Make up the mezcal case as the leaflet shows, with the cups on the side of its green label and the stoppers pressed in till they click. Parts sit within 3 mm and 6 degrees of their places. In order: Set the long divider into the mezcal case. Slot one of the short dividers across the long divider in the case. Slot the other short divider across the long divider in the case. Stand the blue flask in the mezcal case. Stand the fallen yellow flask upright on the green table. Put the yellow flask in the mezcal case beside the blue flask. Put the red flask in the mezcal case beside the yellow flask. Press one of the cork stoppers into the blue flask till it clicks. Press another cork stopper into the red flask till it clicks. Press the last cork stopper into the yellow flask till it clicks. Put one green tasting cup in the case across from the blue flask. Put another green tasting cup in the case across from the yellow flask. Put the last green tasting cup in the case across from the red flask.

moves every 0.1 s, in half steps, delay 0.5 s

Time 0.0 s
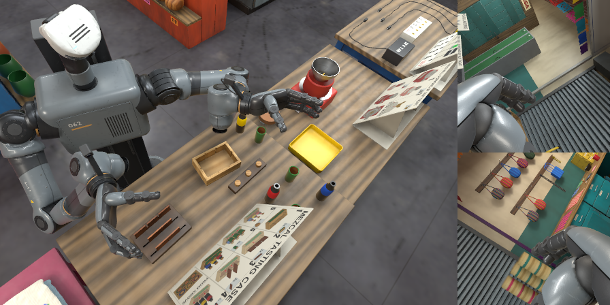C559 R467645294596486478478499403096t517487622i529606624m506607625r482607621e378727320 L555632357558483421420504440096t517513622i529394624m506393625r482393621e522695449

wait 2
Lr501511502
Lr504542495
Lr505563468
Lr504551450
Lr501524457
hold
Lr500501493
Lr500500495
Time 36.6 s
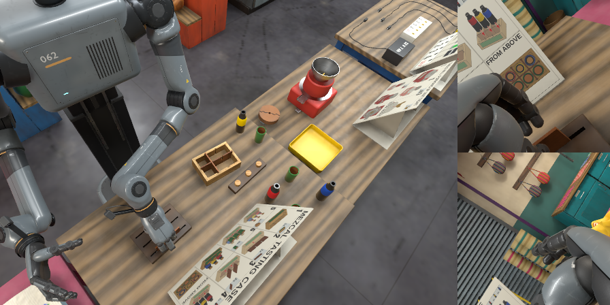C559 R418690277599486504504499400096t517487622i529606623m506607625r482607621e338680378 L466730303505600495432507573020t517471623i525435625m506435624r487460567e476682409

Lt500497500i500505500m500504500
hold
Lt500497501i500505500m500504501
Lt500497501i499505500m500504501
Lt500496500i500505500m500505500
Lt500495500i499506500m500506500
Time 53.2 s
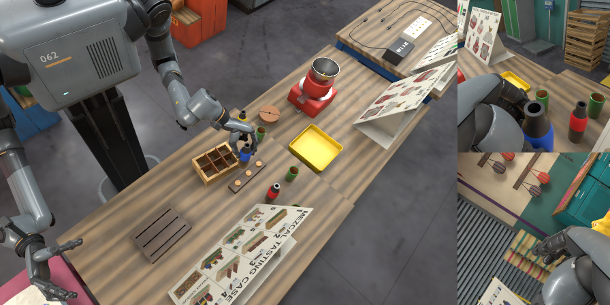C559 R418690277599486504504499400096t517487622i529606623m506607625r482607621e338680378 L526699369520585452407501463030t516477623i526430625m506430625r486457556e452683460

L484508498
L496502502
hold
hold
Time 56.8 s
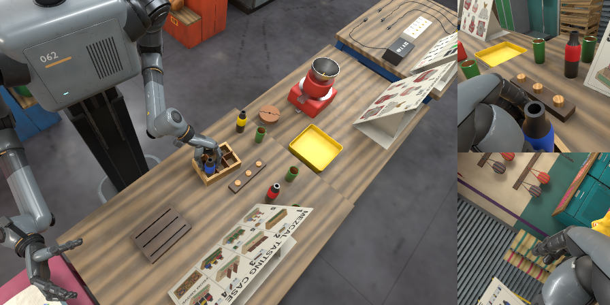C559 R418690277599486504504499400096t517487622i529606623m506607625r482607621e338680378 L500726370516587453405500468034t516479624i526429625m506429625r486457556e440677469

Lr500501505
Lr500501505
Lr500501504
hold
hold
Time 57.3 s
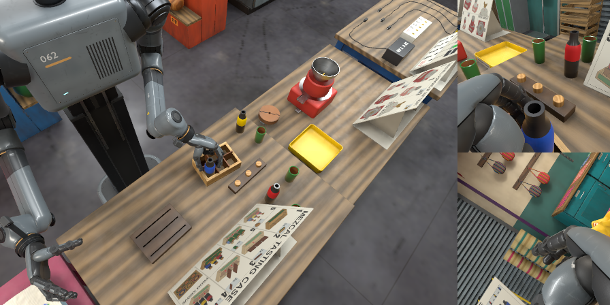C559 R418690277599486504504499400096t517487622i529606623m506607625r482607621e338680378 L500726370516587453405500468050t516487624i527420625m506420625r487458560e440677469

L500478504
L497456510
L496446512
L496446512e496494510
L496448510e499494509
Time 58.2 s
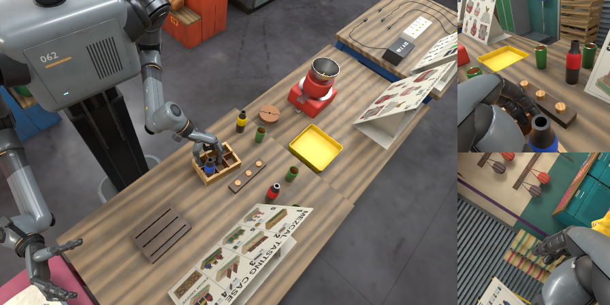C559 R418690277599486504504499400096t517487622i529606623m506607625r482607621e338680378 L499718371516587453405500468052t516488624i527419625m506419625r487460566e438676471

L516492567502470499500
L522494575501464502500e468480511
L526494576501460502500e474484506
L531494576503460501500e487490505
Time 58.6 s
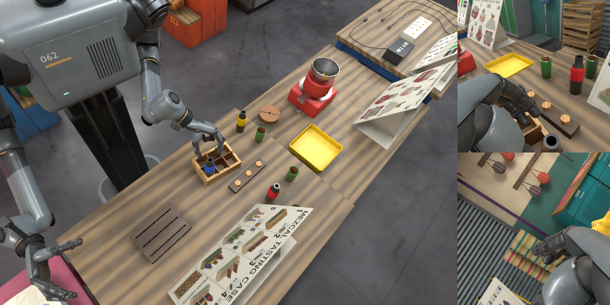C559 R418690277599486504504499400096t517487622i529606623m506607625r482607621e338680378 L499708375517587453406500466052t516488624i527419625m506419625r487460566e437675473

L533496575503460501500e500496506
L536498574501462502500e500500500
L538500573501462502500e506504500
L540502572503460503500e519508499
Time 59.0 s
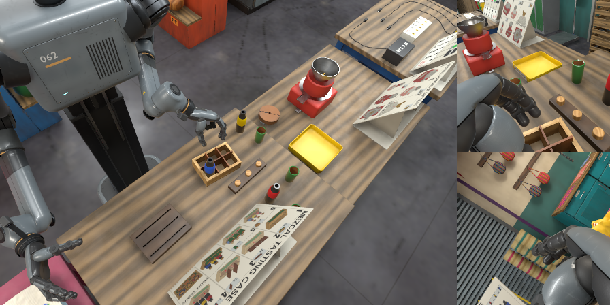C559 R418690277599486504504499400096t517487622i529606623m506607625r482607621e338680378 L502706388525587458415499447052t516488624i527419625m506419625r487460566e430670475

L541502570503460501500e514514488
L542506567503462501500e513516484
L541508563503464501500e527516493
L536508552503470501500e528512495
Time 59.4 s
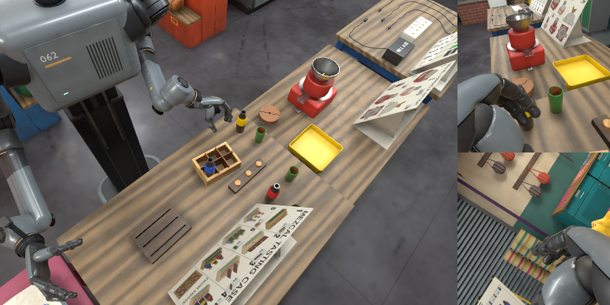C559 R418690277599486504504499400096t517487622i529606623m506607625r482607621e338680378 L510705405535588468434499425052t516488624i527419625m506419625r487460566e429669477

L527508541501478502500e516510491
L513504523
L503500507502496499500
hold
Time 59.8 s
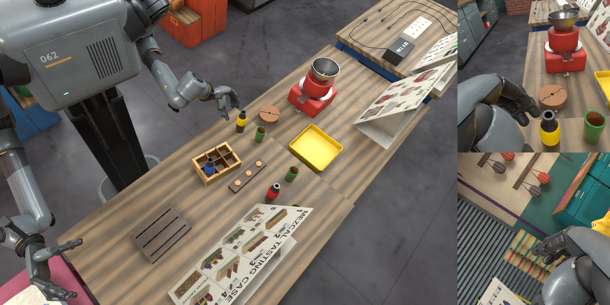C559 R418690277599486504504499400096t517487622i529606623m506607625r482607621e338680378 L519706420542589480458499409052t516488624i527419625m506419625r487460566e431671475

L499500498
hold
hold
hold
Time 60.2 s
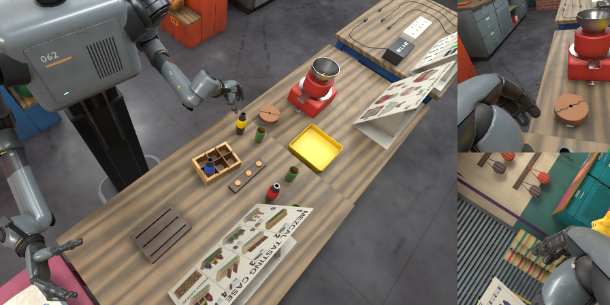C559 R419690277599486504504499400096t517487622i529606623m506607625r482607621e338680378 L525708430543589487474499403052t516488624i527419625m506419625r487460566e435673474

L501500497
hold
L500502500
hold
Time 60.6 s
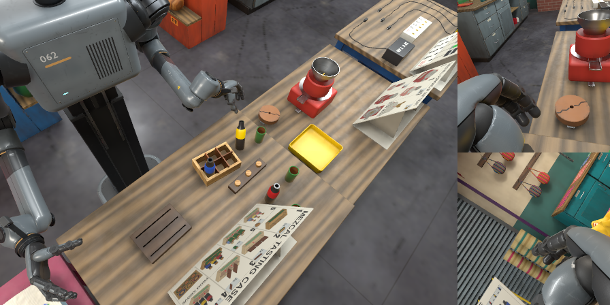C559 R418690277599486504504499400096t517487622i529606623m506607625r482607621e338680378 L525707430544589488475500403052t516488624i527419625m506419625r487460566e435673474

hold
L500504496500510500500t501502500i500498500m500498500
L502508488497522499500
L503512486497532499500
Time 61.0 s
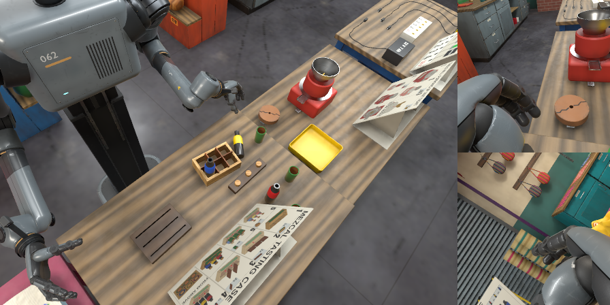C559 R418690277599486504504499400096t517487622i529606623m506607625r482607621e338680378 L525707429544589488475500403052t516488624i527419625m506419625r487460566e435673474

L503516486499536498500
L502518484497536497500e505462545
L502518484497536497500
L504516483497538499500
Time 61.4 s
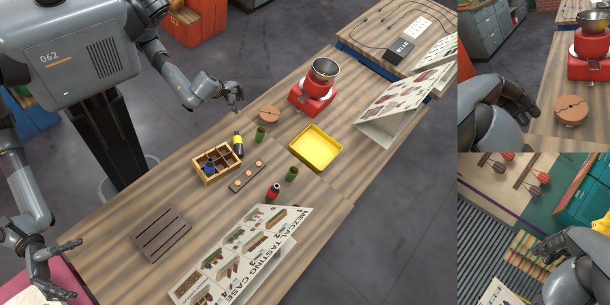C559 R418690277599486504504499400096t517487622i529606623m506607625r482607621e338680378 L525708429543589487472500404053t516488624i527419625m506419625r487460566e435672475

L504516483497538499500
L504516483497538497500e517460536
L502518484497538497500e521460535
L505518485497538499500
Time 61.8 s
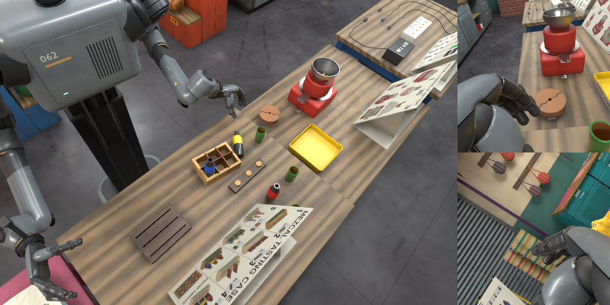C559 R418690277599486504504499400096t517487622i529606623m506607625r482607621e338680378 L526712425540588475449499414056t517490624i527418625m506417625r487460566e435666483

L505518485499536498500
L504516483497536497500
L504518483497538497500e531470522
L504516483497538499500
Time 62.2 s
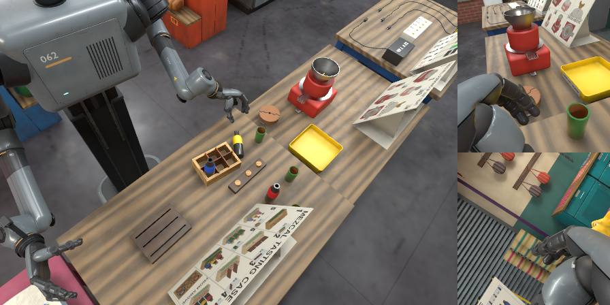C559 R418690277599486504504499400096t517487622i529606623m506607625r482607621e338680378 L526715421532587464427498432056t517490624i527418625m506417625r487460566e438658491

L505516485497536499500
L505518485497536499500
L504516483499534498500
L505512485499528498500
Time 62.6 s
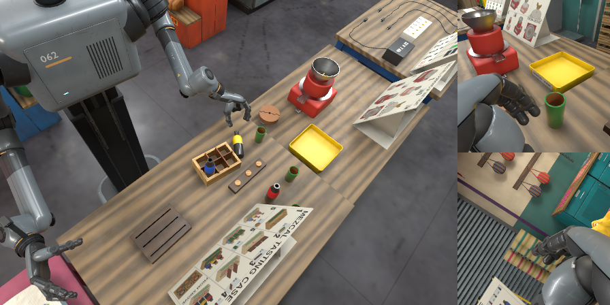C559 R418690277599486504504499400096t517487622i529606623m506607625r482607621e338680378 L527719418522586455411499454056t517490624i527418625m506417625r487460566e442651497

L504508490497520499500
hold
L500502500500502500500
hold
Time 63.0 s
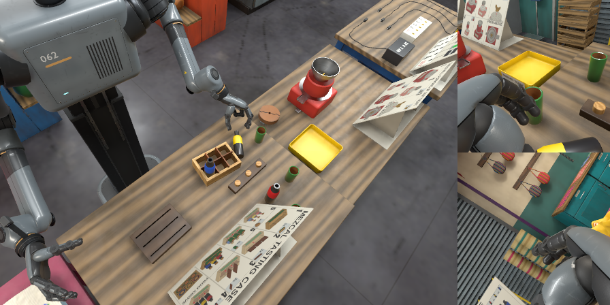C559 R418690277599486504504499400096t517487622i529606623m506607625r482607621e338680378 L527723414509585449402499480056t517490624i527418625m506417625r487460566e450646500

hold
L501518497499496498500e493518492
L500536496499492498500e484536481
L500538494e483538479
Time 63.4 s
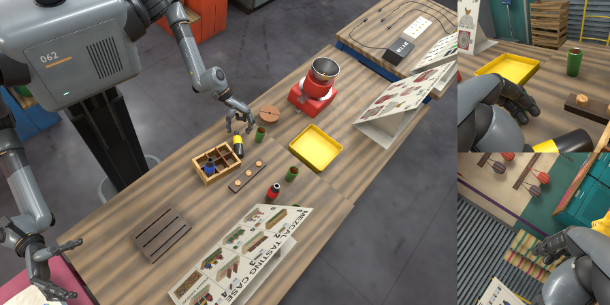C559 R419690277599486504504499400096t517487622i529606623m506607625r482607621e338680378 L528725412502585447400500496056t517490624i527418625m506417625r487460566e454645501

L500532494
L501530491
L501528491
L501528491
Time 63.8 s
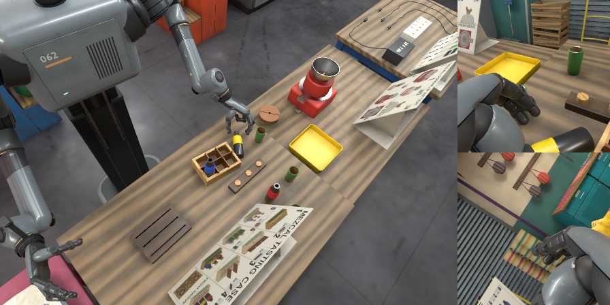C559 R418690277599486504504499400096t517487622i529606623m506607625r482607621e338680378 L528728412504585447400500494056t517490624i527418625m506417625r487460566e454647500

L501526493
L500516496
L499504498500498500500
L500500500
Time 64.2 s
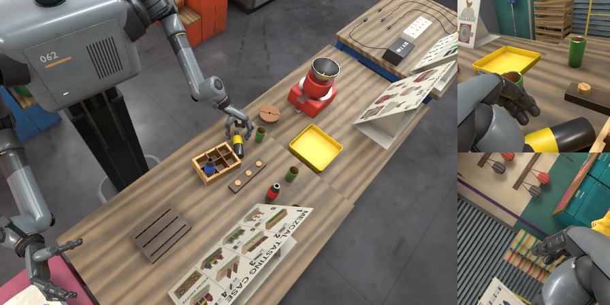C559 R418690277599486504504499400096t517487622i529606623m506607625r482607621e338680378 L528735410505585447400501492056t517490624i527418625m506417625r487460566e451654496

hold
Lt500497500i500503500m500503500
Lt500491500i499508500m500509500
Lt500488500i499512500m500512500
